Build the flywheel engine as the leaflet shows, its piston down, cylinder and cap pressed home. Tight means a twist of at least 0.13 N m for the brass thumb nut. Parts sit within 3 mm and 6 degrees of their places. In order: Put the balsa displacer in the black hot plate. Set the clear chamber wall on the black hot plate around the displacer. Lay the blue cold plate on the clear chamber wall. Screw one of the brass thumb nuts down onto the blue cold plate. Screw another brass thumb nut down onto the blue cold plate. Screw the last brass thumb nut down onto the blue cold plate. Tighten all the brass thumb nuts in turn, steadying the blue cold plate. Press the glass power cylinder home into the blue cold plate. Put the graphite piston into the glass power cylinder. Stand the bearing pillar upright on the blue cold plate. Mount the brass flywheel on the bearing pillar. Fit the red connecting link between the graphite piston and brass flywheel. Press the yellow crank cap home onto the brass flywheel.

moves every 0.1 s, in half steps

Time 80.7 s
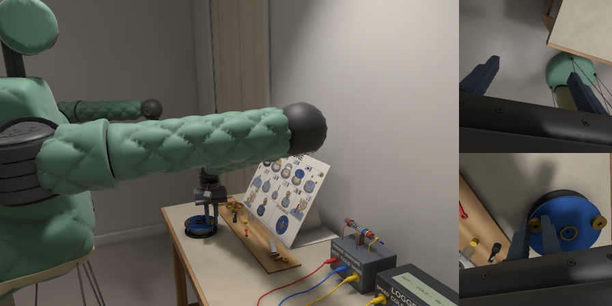C515 R478644540499600503401500487017e535540436 L418605614500600500540500409099e293551635

R498500496500572500500
R498500496500594500500
R499500498500606500500e499520507
R499500498500608500500
R499500498500610500500
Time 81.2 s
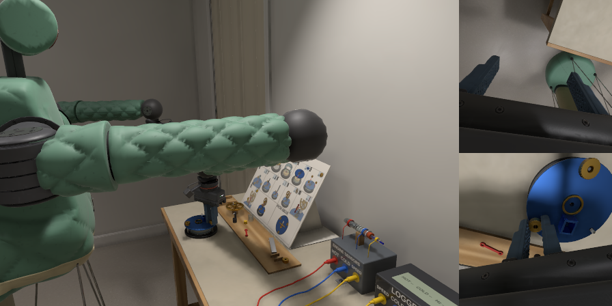C515 R478644540502600502428500570017e535544436 L418605614500600500540500408099e293551635

R499500498502608499500
R499500498502610499500
R499500498501614502500e499528503
R499500498501614502500
R499500498502614499500
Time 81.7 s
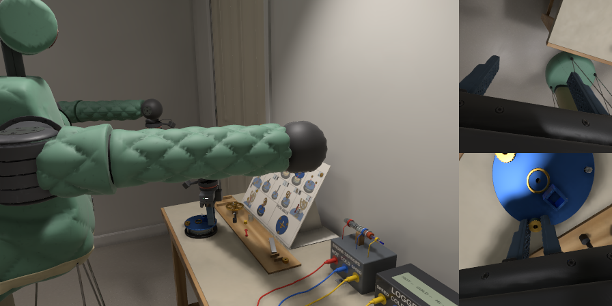C515 R478644540503600499523500597017e535550436 L418605614500600500540500409099e293551635

R498500496502614499500
R498500496500616500500
R498500496500616500500e498530501
R499500498500614500500
R499500498500612500500
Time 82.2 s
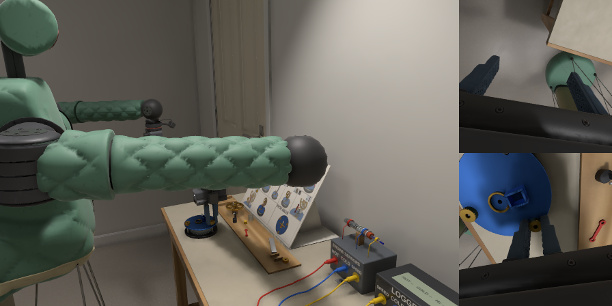C515 R478644540501600496596500527017e535557434 L418605614500600500540500409099e293552635

R498500496502614499500
R498500496502614499500
R498500496500614500500e497534493
R498500496500614500500
R498500496500614500500
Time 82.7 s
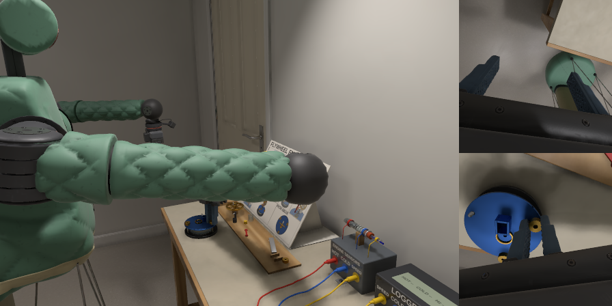C515 R478644540498600498570500429017e535566431 L418605614500600500540500409099e293551635

R498500496501614502500
R498500496500612500500e495534494
R498500496500616500500
R498500496500612500500
R498500496501610502500
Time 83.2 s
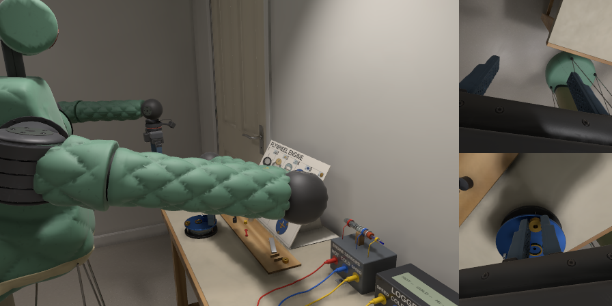C515 R478644540497600501473500404017e534575426 L418605614500600500540500409099e293551635

R499500498501590502500e492532497
R499500498500546500500
hold
hold
R498500496500480500510
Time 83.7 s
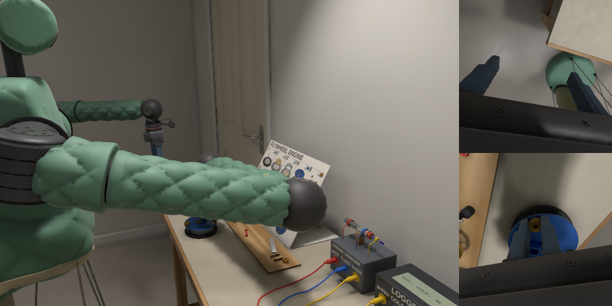C515 R478644540497600502447500415017e533579425 L418605614500600500540500409099e293551635

R498500496500456500509
R498500496500426500500
R499496498499402498500
R499494498499390498500e505462524
R498496496500388500500
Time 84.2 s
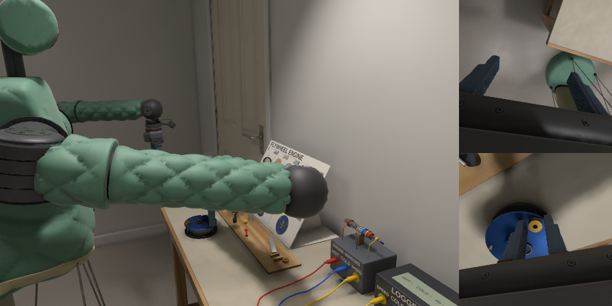C515 R477645540497600499526500403026e534572428 L418605614500600500540500409099e293551635

R500496496500386500500
R500498496500386500500e501468522
R499496498502386499500
R499496498502388499500
R499496498502388499500
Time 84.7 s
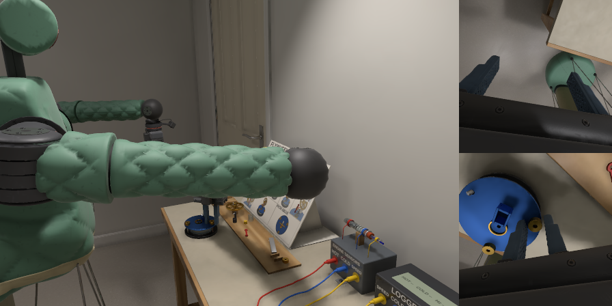C515 R478645540500600498597499475026e535563431 L418605614500600500540500408099e293551635

R499496498502388499500e500470518
R499496498500386500500
R499496498500386500500
R499498498501386502500
R499496498501388502500e499478512
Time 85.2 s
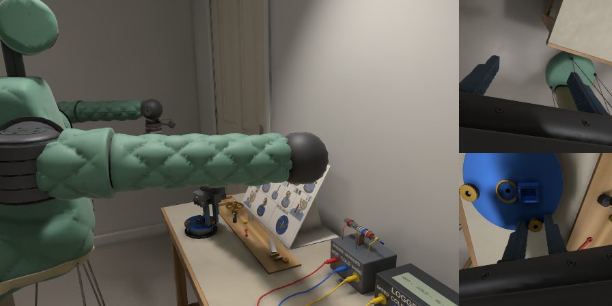C515 R478644540501600499568500573026e535556433 L418605614500600500540500409099e293551635

R499498498500390500500
R499496498502390499500
R497496499501392502500
R497496499500390500500e499480512
R499498498500392500500
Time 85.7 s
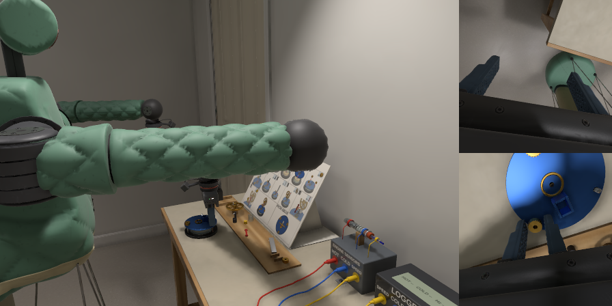C515 R478644540501600501472499596026e535549435 L418605614500600500540500409099e293551635

R499496498500394500500
R498496496500394500500
R498496496498394501500e498486514
R499496498498394501500
R499496498500392500500e496484515
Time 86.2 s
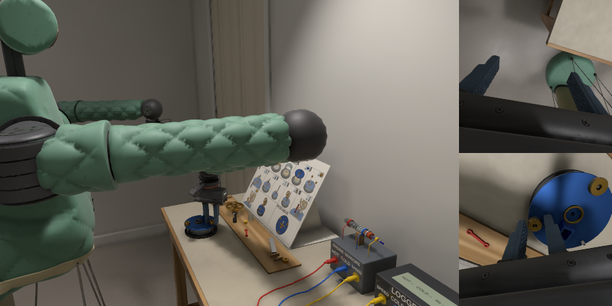C515 R477644540500600500404500528026e535544437 L418605614500600500540500408099e293551635

R498498496500392500500
R498498496500410500500
R499498498500452500500
hold
R499496498
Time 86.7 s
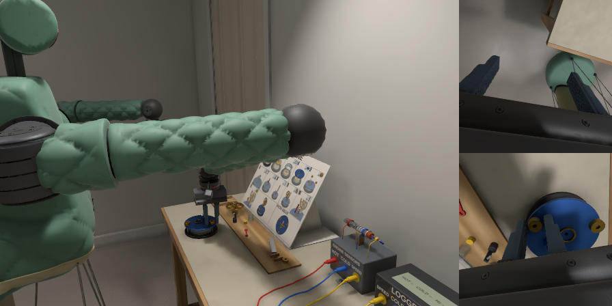C515 R477644540499600500403499476026e535541438 L418605614500600500540500409099e293551635

hold
R499496498500508500474
R499498498500526500500
R499498498500550500500
R498498496500578500500e498514505
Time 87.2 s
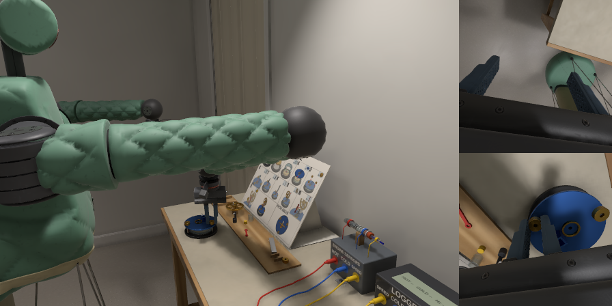C515 R477644540499600500400499504017e535542437 L418605614500600500540500409099e293551635

R498498496500598500500 Le511500504
R496498497500606500500
R497498499500606500500
R496498497500606500500
R496498497502606499500
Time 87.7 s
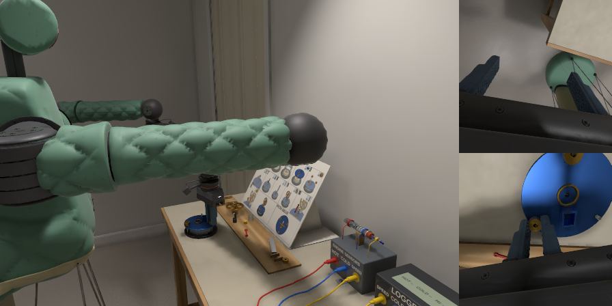C515 R478644540500600500448500586017e535546436 L418605614500600500540500408099e293551635

R497498499502606499500
R497496499501610502500
R497498499501608502500e499528498
R499498498503608501500 Le509498505
R499498498502606499500
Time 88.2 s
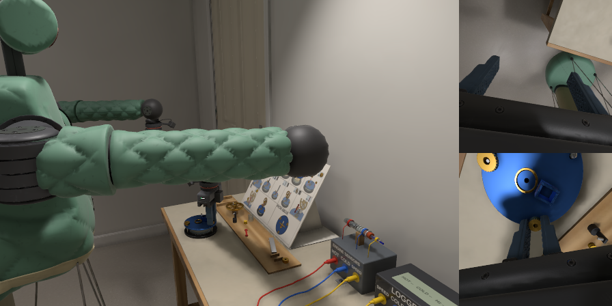C515 R478644540500600501546499589017e535552434 L418605614500600500540500409099e293551635

R498498496500608500500e497526504
R499498498500608500500
R499498498500606500500
R499498498502610499500
R499498498502610499500
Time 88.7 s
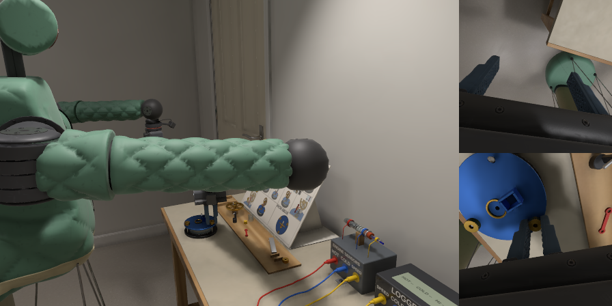C515 R477644540501600500600499507017e535559432 L418605614500600500540500409099e293551635

R499498498500612500500e497530499
R499498498500612500500
R499498498500612500500
R499498498500612500500
R498498496500612500500e495532498
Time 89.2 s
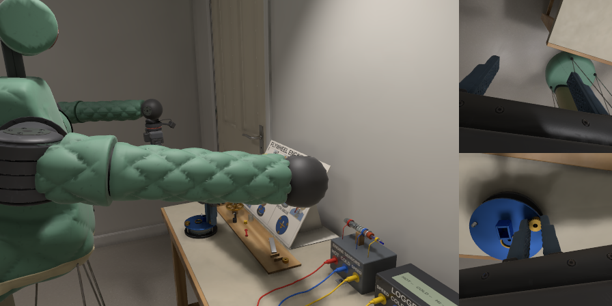C515 R477644540500600499556500417017e535567430 L418605614500600500540500409099e293552635

R498498496500614500500
R498498496500612500500
R499498498500612500500
R499498498500614500500e491538500
R498498496500592500500
